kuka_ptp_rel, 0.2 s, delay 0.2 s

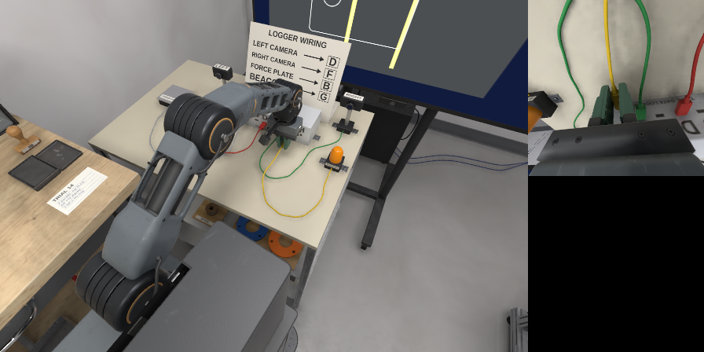R joints 89 51 68 0 60 -5, 74 -579 49, 0 -1 -100, 99 11 0, 13. Torso joints 396. Base. Camera -237 -29 706, 35 -49 -80, -83 -56 -3

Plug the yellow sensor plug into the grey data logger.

PTP_REL {A1 -0.08, A2 0.93, A3 -1.81, A4 0.00, A5 0.88, A6 0.08}
GRIP(0.0)
